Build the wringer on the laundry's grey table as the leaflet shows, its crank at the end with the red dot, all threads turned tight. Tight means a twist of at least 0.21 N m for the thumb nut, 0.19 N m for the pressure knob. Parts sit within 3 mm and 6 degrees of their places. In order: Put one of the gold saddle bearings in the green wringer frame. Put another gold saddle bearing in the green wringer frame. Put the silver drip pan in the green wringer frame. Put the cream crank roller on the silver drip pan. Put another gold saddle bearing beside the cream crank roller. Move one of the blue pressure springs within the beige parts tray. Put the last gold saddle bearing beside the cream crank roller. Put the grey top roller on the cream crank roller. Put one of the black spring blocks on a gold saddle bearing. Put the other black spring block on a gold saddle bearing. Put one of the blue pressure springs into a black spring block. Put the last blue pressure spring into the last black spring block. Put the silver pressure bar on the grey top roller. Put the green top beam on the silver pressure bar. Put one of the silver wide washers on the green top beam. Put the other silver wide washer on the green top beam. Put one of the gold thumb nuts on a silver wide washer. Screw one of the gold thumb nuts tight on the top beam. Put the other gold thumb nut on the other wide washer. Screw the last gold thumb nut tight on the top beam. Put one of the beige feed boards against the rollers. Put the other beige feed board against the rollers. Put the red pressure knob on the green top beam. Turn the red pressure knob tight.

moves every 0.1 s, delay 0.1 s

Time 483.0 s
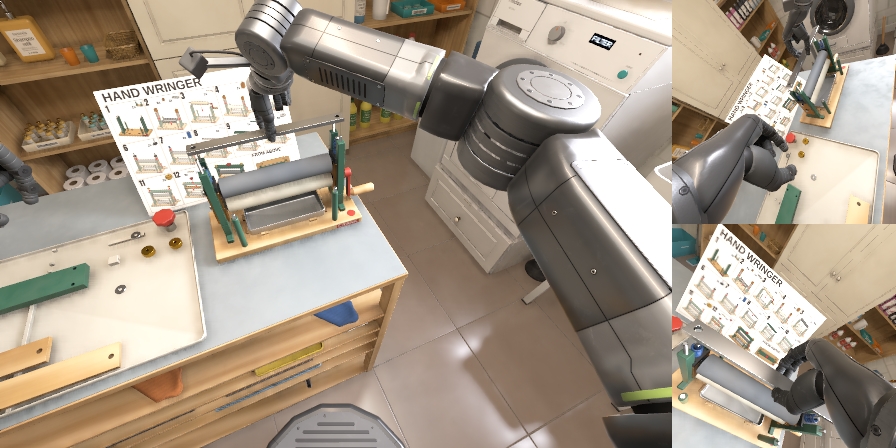C551 R469584375501600500464500593019t516530624i524563625m507563625r490543556l478542551e548544315 L400570313500600500466500406011t515472624i515434625m506457574r490460566l478461560e364553225 E500550

R502502498499500500500
R502507498498500500500
R501512498
R501512499499500501500
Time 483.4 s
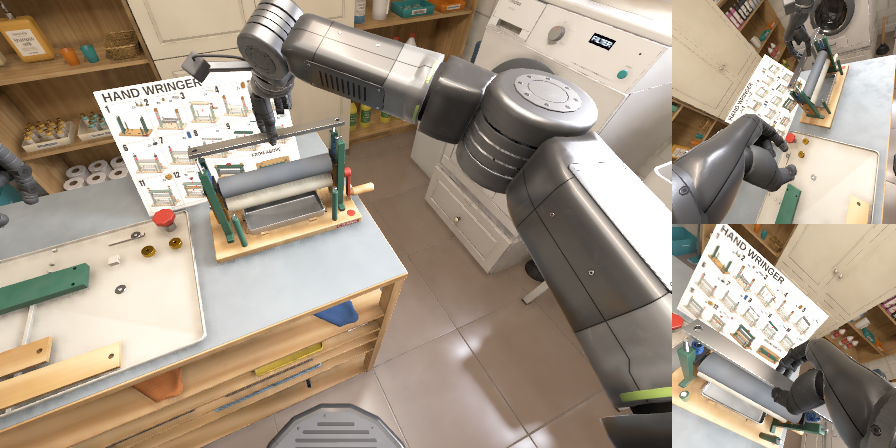C551 R469587375501600498464502593019t516530624i524563625m507563625r490543556l478542551e548546315 L400569313500600500466500406011t515472624i515434625m506457574r490460566l478461560e364553225 E500550

R501512499
R502510499
R501506498
hold
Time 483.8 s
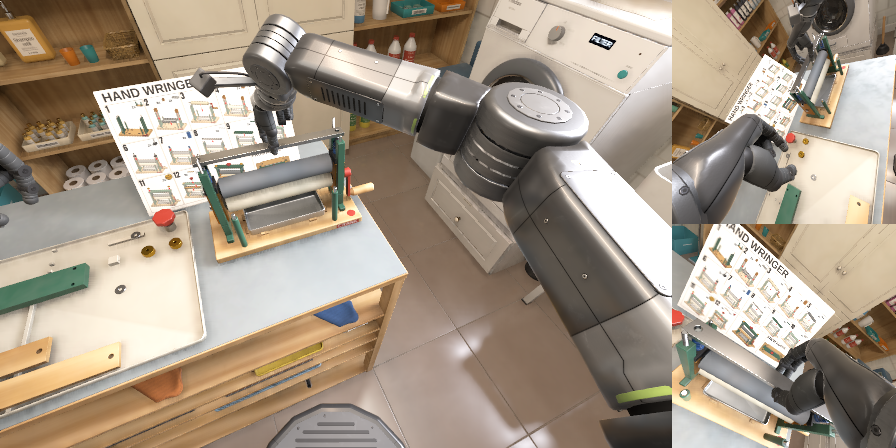C551 R469592375500600498464502593019t515530624i524563625m507563625r490543556l478542551e548548315 L400569313500600500466500406011t515472624i515434625m506457574r490460566l478461560e364553225 E500550

hold
hold
R501499500500501499500
R501502500
R501504500
